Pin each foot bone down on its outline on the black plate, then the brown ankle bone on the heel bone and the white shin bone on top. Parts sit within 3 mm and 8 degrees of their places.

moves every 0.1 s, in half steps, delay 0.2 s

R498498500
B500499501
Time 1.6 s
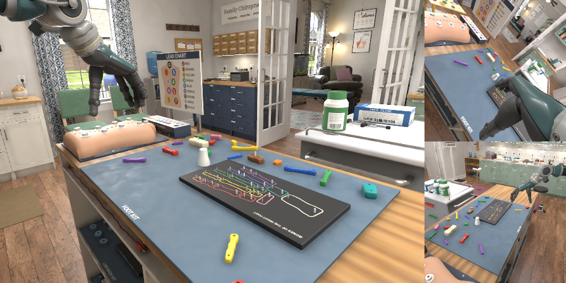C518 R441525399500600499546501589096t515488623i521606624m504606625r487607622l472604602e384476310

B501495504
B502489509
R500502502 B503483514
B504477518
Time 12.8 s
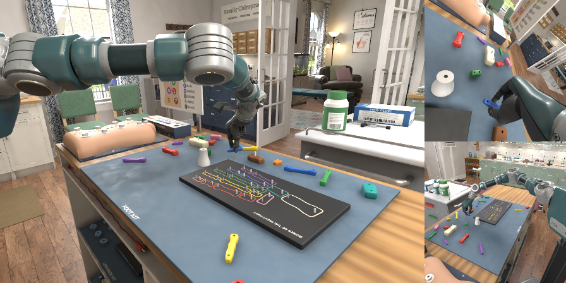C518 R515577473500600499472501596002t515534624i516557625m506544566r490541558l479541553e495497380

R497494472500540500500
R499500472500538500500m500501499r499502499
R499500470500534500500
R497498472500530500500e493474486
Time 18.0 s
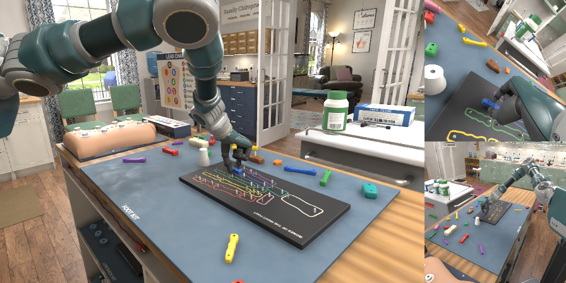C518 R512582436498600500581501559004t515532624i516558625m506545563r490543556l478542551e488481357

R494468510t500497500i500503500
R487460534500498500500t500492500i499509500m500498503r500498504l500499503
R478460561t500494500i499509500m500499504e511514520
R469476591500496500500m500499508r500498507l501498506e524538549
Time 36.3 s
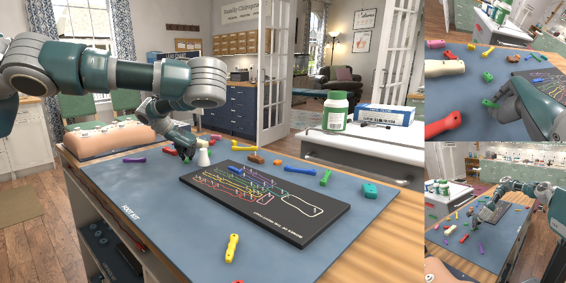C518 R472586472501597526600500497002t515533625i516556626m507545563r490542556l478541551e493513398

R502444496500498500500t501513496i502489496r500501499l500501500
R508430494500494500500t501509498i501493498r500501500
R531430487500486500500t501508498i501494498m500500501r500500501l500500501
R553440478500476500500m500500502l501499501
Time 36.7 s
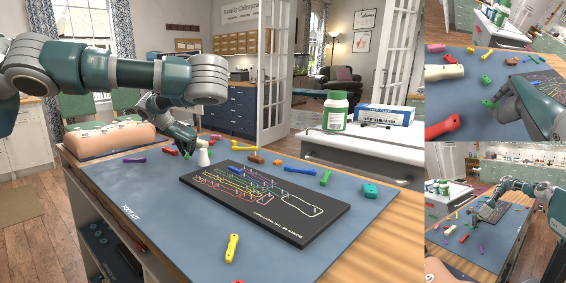C518 R473582472501597525600500497002t515533625i516556626m507545563r490542556l478541551e493511396

R569460463500468502500m500500503r500499502l501499501
R574482449500462502500l501499501e490408390
R569494435502462500500t501509497i502491497
R559498426502462500500t501510497i502490497m500500499r500501500
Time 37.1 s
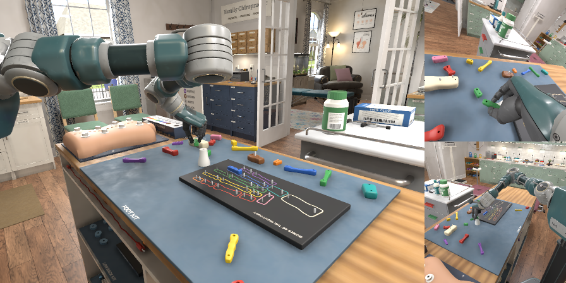C518 R483568468496597524599500514003t515533625i516558626m507545564r490542557l478541552e495496381

R545500416500462502500t501511497i502489496r500501499l500501499
R537502409500462502500t501512497i501487496m500500498r500501498
R529520415502464500500t501513496i501486495
R525540429502468500500t501514496i502486495l500500499
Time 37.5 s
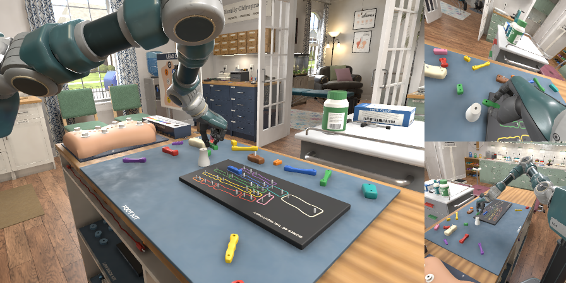C518 R495567454490597523592501539002t515534624i517558626m507545565r490542558l479541553e488477359

R518546455500478502500m500500499
R511538478500490502500
R502522494500496500500
Rt502510497i502490497
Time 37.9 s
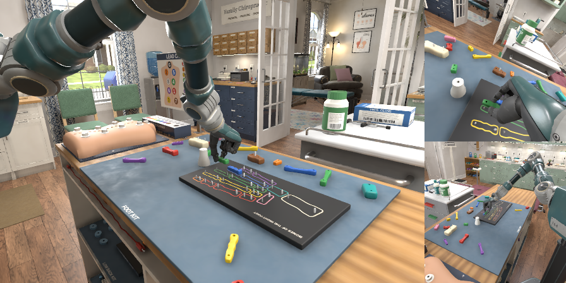C518 R501574436483597519579502562002t515534625i516557626m507545563r490543556l478541551e482472350

Rt501507498i501493498
Rm500500502r500500501l501500501
hold
Rr500499502l501500502
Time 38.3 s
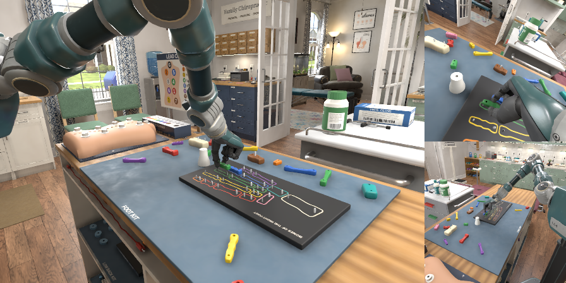C518 R502577435482597519578502563002t515534625i516557626m507545563r490543556l478541551e483474350

R498500502
R498500504
hold
hold
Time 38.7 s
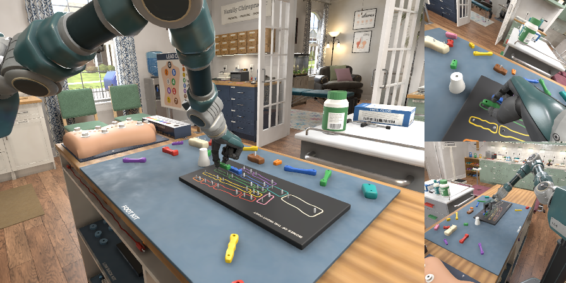C518 R502577435483597519578502563003t515533625i516558626m507545565r490542558l479541553e483474350

R498500500t501507498m499500501
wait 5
R498500500
R498502500500502502500
R498506500
R498506500500500502500
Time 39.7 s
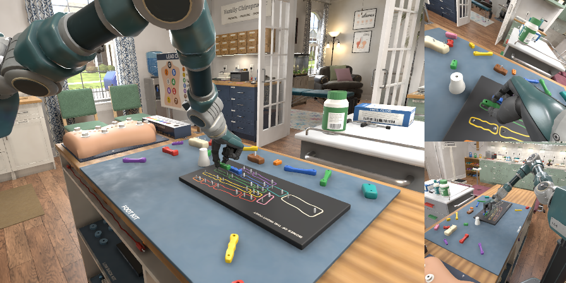C518 R502577436483597519578502563003t515533625i516558626m506545566r490542558l479541553e483474350

R498506500
R496508500
R496508500
R498508500
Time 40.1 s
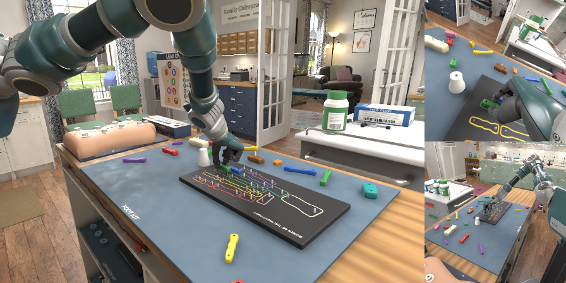C518 R502579436481596519578503562003t515533625i516558626m506545566r490542558l479541553e484475351

R498510500
R498510500
R498506500
hold
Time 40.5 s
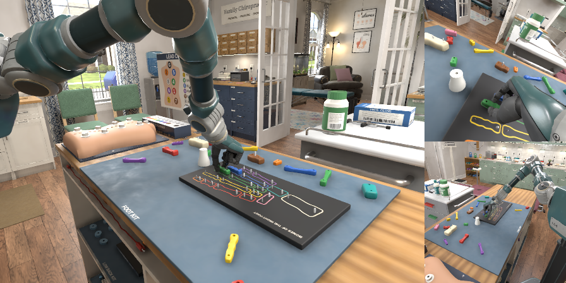C518 R502581436481596519578503563003t515533625i516558626m506545566r490542558l479541553e484477351

hold
R498500500t501505498i501494498
R498502500t500502500i500498500
R498500500t500499500i500501500
R498496500t500499500i500502500
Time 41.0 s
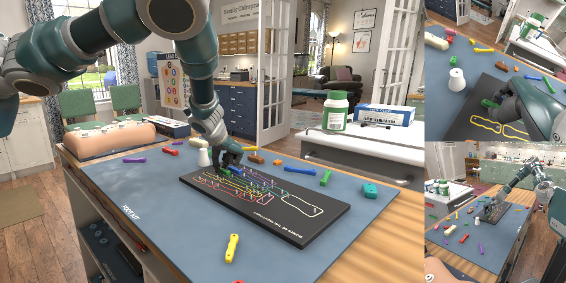C518 R502582436481596519578503562003t515533624i516558626m506545566r490542558l479541553e485478351

R498484504t500499500i500502500
R500470510t500498500i499503500
R507460532498504498500t500496500i499504500
R512458560496508496500t500498500i499505500m500500502r500500502l500500502
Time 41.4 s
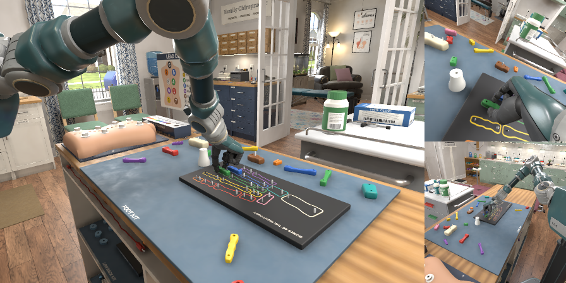C518 R502580436481596519578503563006t515531625i516559626m506545566r490542558l479541553e484476351

R517474591492512494500t500501500r500500503
R520490611490514492500i500501500m500498505r500500504l501498503
R522498619490514492500i500500499l501498503
R522498619490514492500m500499504r500500502l500498503
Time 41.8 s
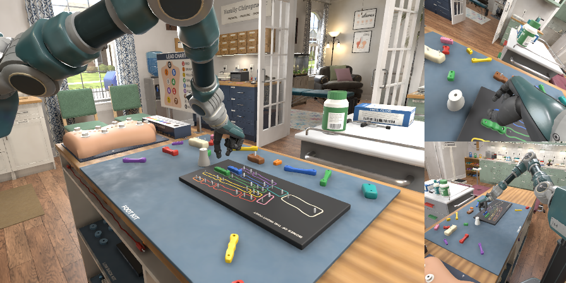C518 R505573448485597517581502558010t515529625i515563626m506545567r490542560l478541555e487473361

R520498619490516492500r500500502l500499502
R520496619490516492500m500500502l500500502
R519496621492516492500m500500502r500500502
R519496621492516492500r500499501
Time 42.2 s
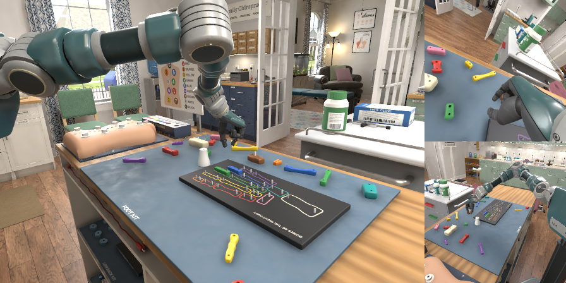C518 R511573474492599511588502548008t515530625i515563625m506543572r490542563l479539558e494491379

R518496617490516492500r500499501e463598631
R514498611490514492500r500499501e449568634
R509500590492512492500
R506508562496510492500
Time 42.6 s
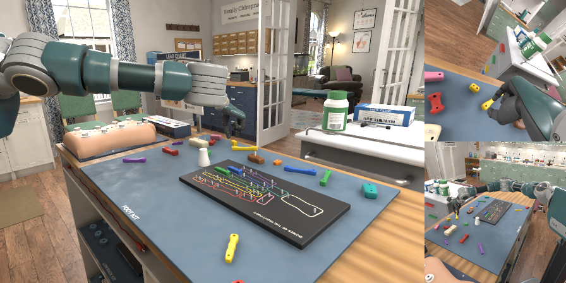C518 R516574499496600503593502537008t515530625i515564625m506543574r490541565l479539559e491516404

R505508530
R504508508
R502504500
R500500500500500498500
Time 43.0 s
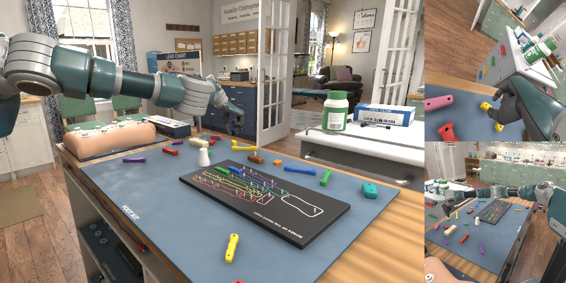C518 R518576514499600499595501531008t515530625i515564625m506543574r490540566l479539559e482522422

hold
hold
hold
hold
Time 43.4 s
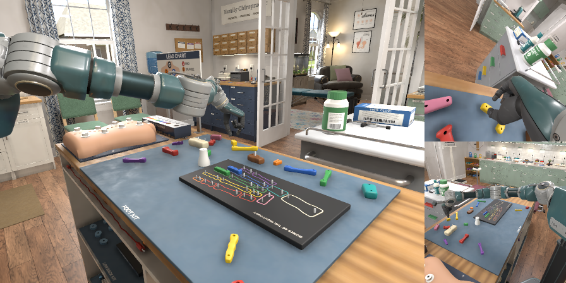C518 R519577514501600499595500531008t515530625i515564625m506543574r490540566l479539559e482523423

R498496496
R498496494
hold
hold
hold
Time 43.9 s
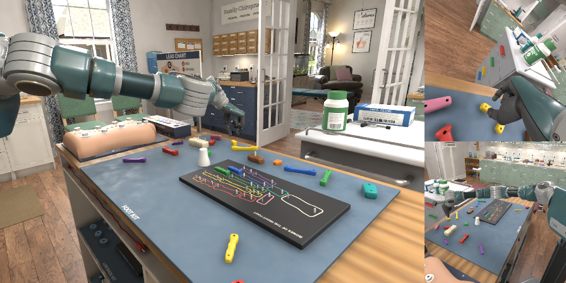C518 R519577514501600499595499530008t515530625i515564625m506543574r490540566l479539559e482523423

Rt500494500i500505500
Rt500491500i500509500
hold
hold
hold
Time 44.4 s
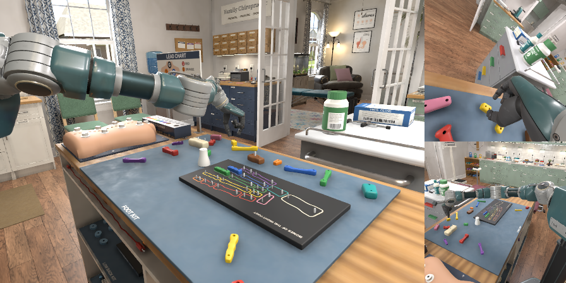C518 R519577514501600499595499530017t515524625i515570625m506543574r490540566l479539559e482523423

hold
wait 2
R496510496500502500500t500507500i500495500
R496522496
R496530496500502500500t500507500
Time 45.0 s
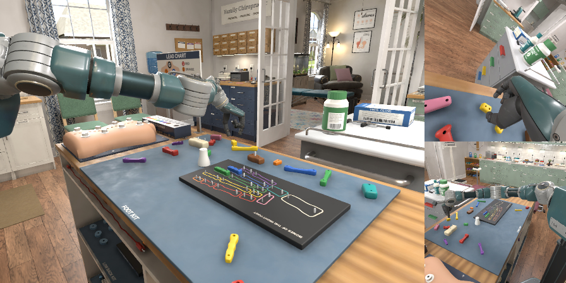C518 R519577514501600499595499530021t515522625i515572625m506543574r490540566l479539559e482523423

R496532496t500506500i500495500
R496524496t500505500i500495500
R498514498t500505500i500495500
Rt500505500i500495500
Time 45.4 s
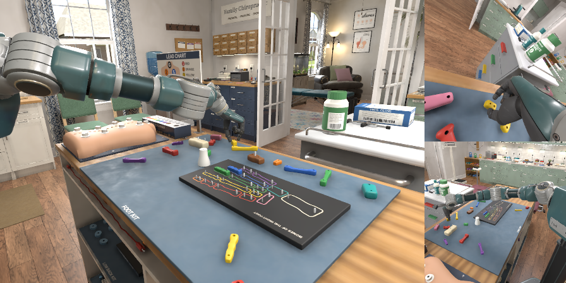C518 R518584513501600499596500529009t515531625i515566625m506543574r490540566l479539559e481525423

Rt500501500i500495500
Rt500504498i500496499
Rt501509497i501492497m500500498r500500498l500500498
Rt501515495i502488496m500500497r500500497l501500497
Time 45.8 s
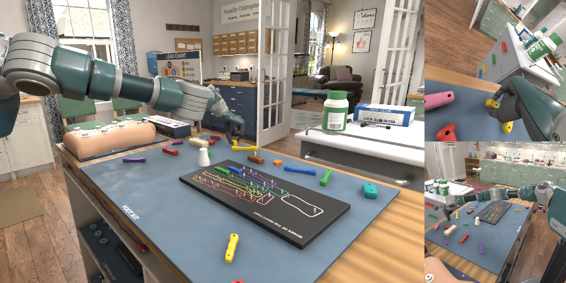C518 R518585513501600499596500529005t515533625i515563626m506543574r490540566l479539559e481526423

Ri502488496m500500497
Rm500500497r500500497l501501497
Rm500500497r500500497
Rm500500497l500500498
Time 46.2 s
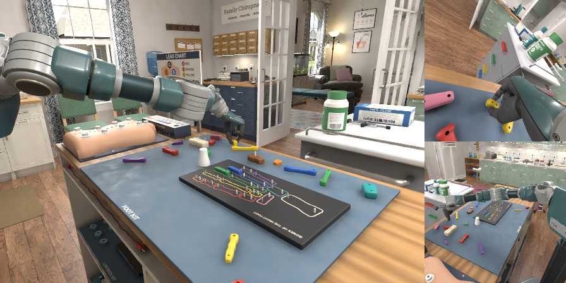C518 R518585513501600499596500529003t515534624i516562625m506543571r490540563l479539557e481526423

Rt502513496m500500497r500500497l500500498
R498496496
R496482492m500500497r500501497l500501498
R497466484
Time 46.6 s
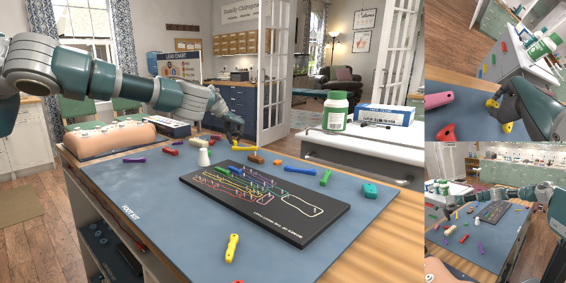C518 R518585513501600499596500529003t515534624i516562625m506544568r490540560l479540554e481526423

R500448456502496500500m500500497l500501498
R503438424500492500500m500501498r499501498
R506446396500488500500
R506464382500486502500
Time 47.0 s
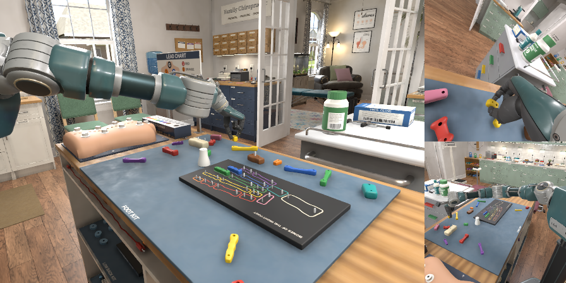C518 R518577507501600500595499531004t515534624i516562625m507544564r490541557l479541552e485523418

R505482376500486502500i502488496m500501499r500502499l500501500
R505494376498488500500
R505498376498488500500e504392402
R505498374500486502500
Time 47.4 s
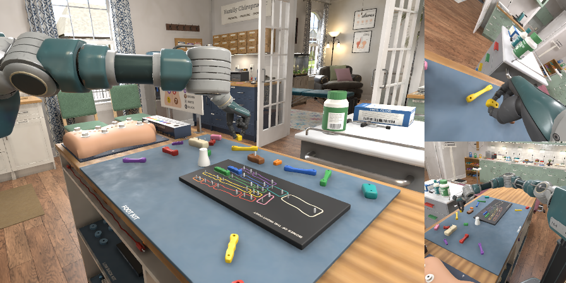C518 R520571482501600500592499540004t515534624i516562625m507545563r490543556l478542551e494507392

R505500374500486502500
R505500374498486502500
R505500376500488502500
R505498376500488500500
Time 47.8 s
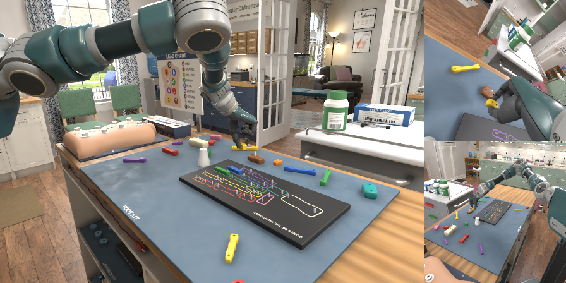C518 R521571456501600499587499550004t515534624i516562625m507545563r490543556l478542551e492483372

R503500376500486500500
R503500376500486500500
R503500376500488500500
R503502380498488500500
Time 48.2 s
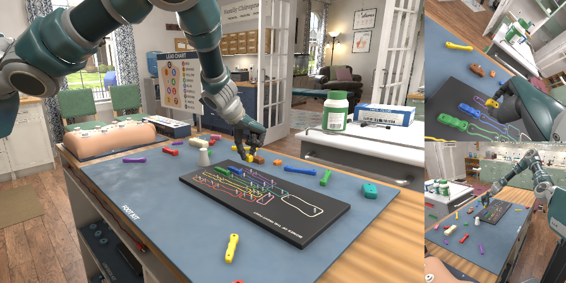C518 R522570429501600499581499558004t515534624i516562625m507545563r490543556l478542551e483467357

R502512394498488500500
R501522416500490500500
R500526448
R499524476498498502500
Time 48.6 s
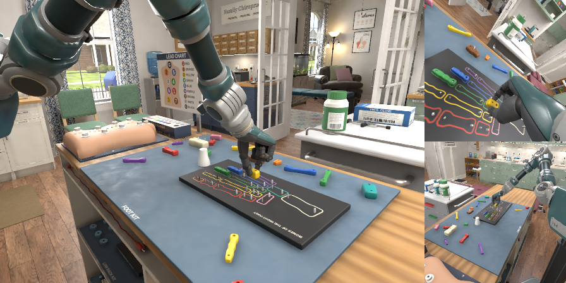C518 R522572404501600499576499565004t515534624i516562625m507545563r490543556l478542551e473462342

R498514494
hold
hold
R498498502
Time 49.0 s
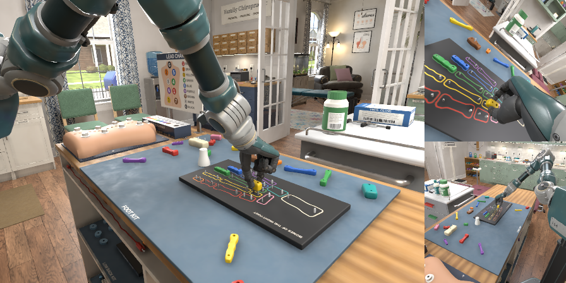C518 R522576399501600499574500567004t515534624i516562625m507545563r490543556l478542551e472465338

hold
hold
R498500504
R498502506
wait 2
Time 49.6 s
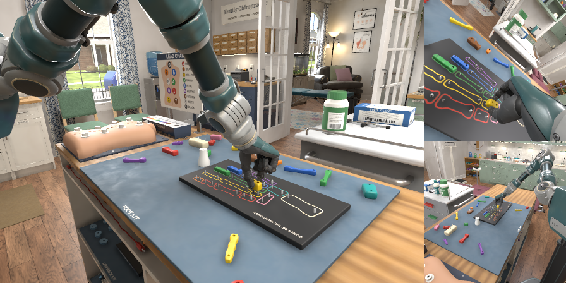C518 R522576399501600499575500567004t515534624i516562625m507545563r490543556l478542551e472465338

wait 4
R498500502500498498500
hold
R500500502500498498500
R500502502
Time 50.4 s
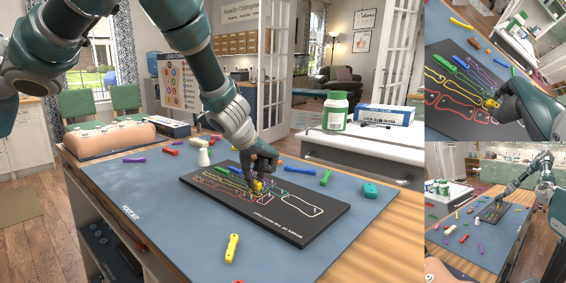C518 R522576399501600499574500567004t515534624i516562625m507545563r490543556l478542551e472466338

R498504502
R496506502
R498508502
R498510502
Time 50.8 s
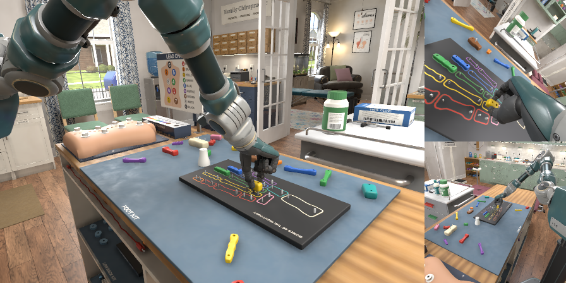C518 R523577400502600499574499568004t515534624i516562625m507545563r490543556l478542551e472467337

R498510502
R498508502
R498506500
hold
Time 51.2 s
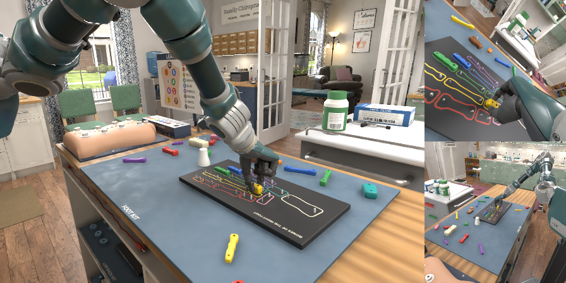C518 R523579400502600499574499568004t515534624i516562625m507545563r490543556l478542551e473469337

hold
hold
R498500502t501507498i501494498
Rt501500500i500499500
Rt500499500i500501500
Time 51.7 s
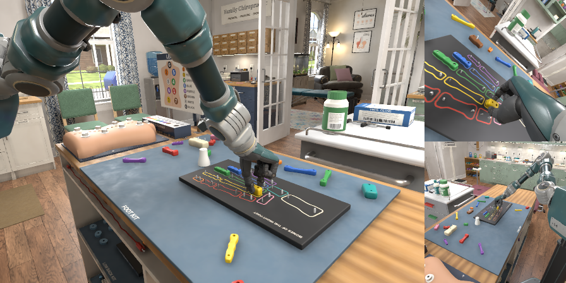C518 R523580399502600499574499568004t515534624i516562625m507545563r490543556l478542551e473470336

R498496502t500498500i500501500
R496484504500498500500t500498500i500502500
R494470510t500497500i500503500
R485452527498496498500t500491500i500508500m500498503r500498504l501498502
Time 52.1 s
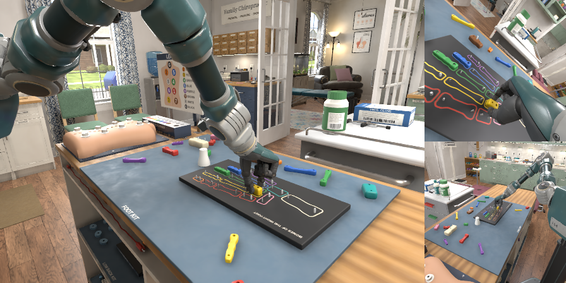C518 R523579400502600499573499568008t515532625i516564625m507545563r490543556l478542551e473470336

R476438553496492496500t500486500i500513500m500498507l500499503
R465446581494488494500t500485500i499514500m500498508r500498507l501498506
R456462600494486494500i499508500m500500506r500500504l500499504
R452482608494486494500m500501505r500500504
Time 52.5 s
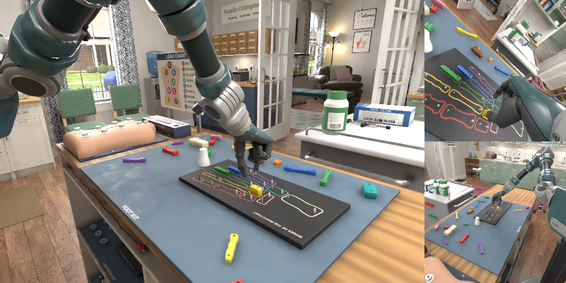C518 R520570405503600498571499570019t515524625i516572625m507543566r490542558l478541553e472461341

R452494610492484494500r500500502l500500502
R452498610492484494500r500500502
R452500610494484492500r500500502
R452498608496484492500l501500501
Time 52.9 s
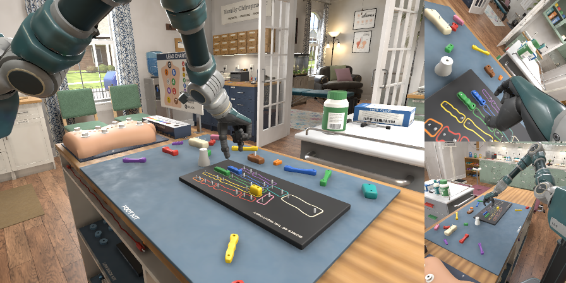C518 R510565431509599493562500579033t515514625i515580625m507544574r490541564l478540558e477458355

R454498608496484492500r500499501
R454498608496484492500r500499501
R454500608496484492500l500499501
R454502606496484492500
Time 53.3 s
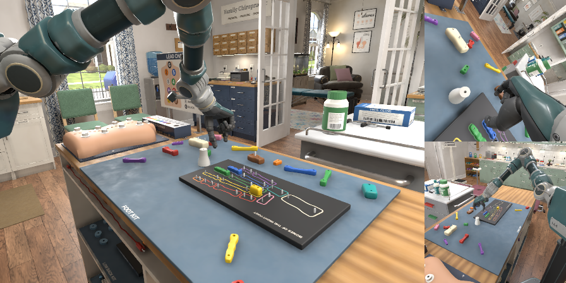C518 R502565452515598490553500585033t515514625i515580625m507544574r490541565l479540559e486466369

R456510600496486492500
R465528583498488494500
R474546559498490496500
R483546531
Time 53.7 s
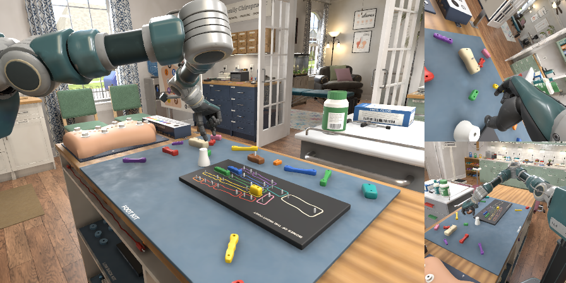C518 R492567478522597489543501590033t515514625i515580625m507544574r490540566l479539560e494488383

R492534512
R496516500
hold
hold
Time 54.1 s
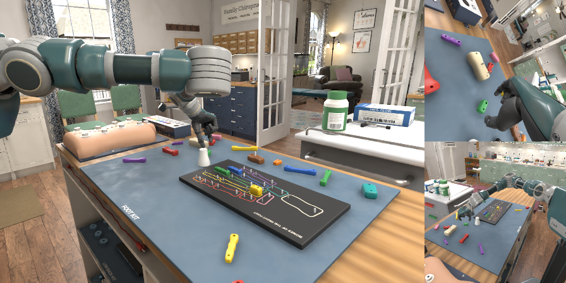C518 R490576484524596489540501592033t515514625i515580625m507544574r490540566l479539560e494507389

hold
hold
hold
R498498496
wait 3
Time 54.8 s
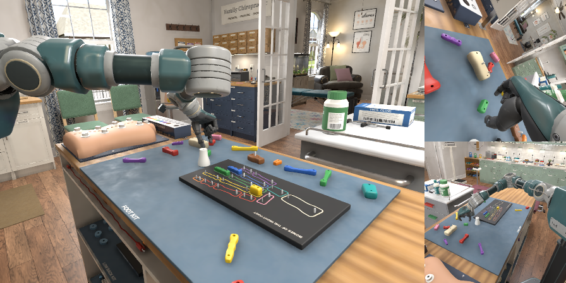C518 R490576484524597489540501592033t515514625i515580625m507544574r490540566l479539560e494507389

R496498498
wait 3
R500512498t500505500i500495500
R500524498
R498532498t500505500i500495500
R500532498502500498500t500505500i500494500
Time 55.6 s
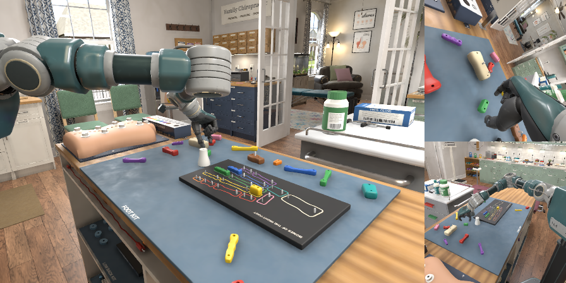C518 R490577483524597489540501592032t515514625i515579625m507544574r490540566l479539560e494507389

R498526498t500504500
R498514498t500504500i500494500
R498504498t500505500i500494500
Rt500505500i500494500
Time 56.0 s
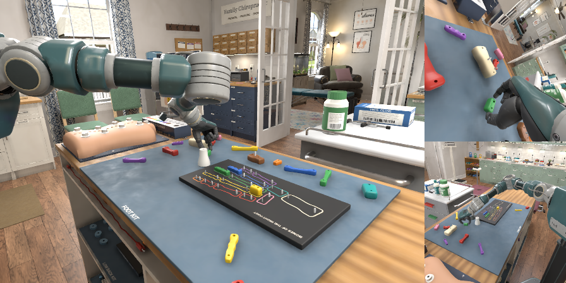C518 R490584483524596490540500592022t515521625i515572626m507544574r490540566l479539560e494511390

Rt500502499i501497499
Rt500507498i501492498m500500499r500500498l500501499
Rt501512497i502488496m500500497r500500497l501500497
Rt501514497i502487497
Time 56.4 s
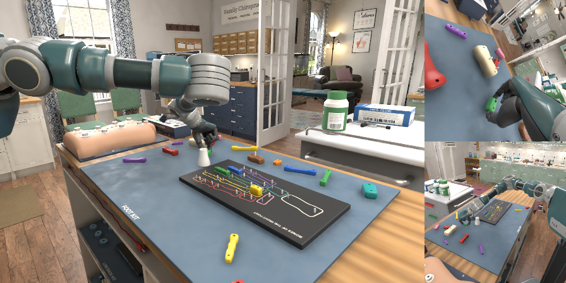C518 R490585483524596490540500592018t515523625i515569626m507544574r490540566l479539560e494511390

Rm500500497r500500497l501501497
Rt501514497m500500497r500500497l501501497
R498496498m500500497r500500497
R502484494500502500500m500500497r500500497l500500498
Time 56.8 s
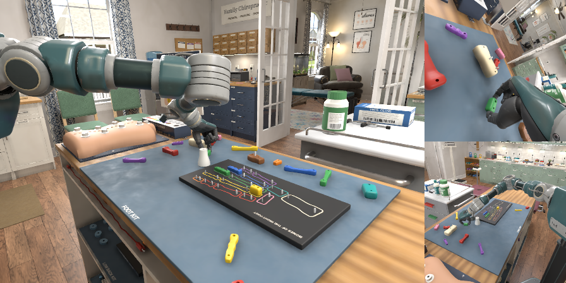C518 R490585483524596490540500592017t515523624i516567625m507544571r490540563l479539557e494511390

R508466488500508500500
R529446473500522500500m500500497r500501497l500500498
R552436452500536500500
R569450433500550500500t502513497m500500497l500501498
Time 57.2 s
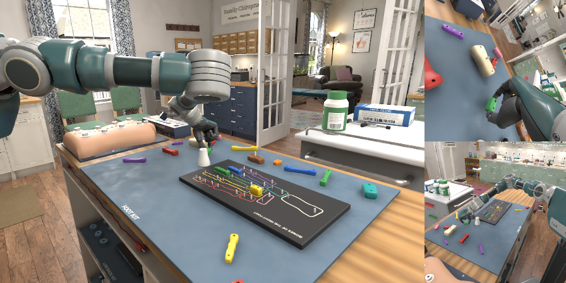C518 R491582482524596489542500591017t515524624i516568625m507544567r490540559l479540554e494508389

R575470419500560500500
R575486413500564500500m500501498r499501499
R571494409498564500500
R563498408498564500500l500501499
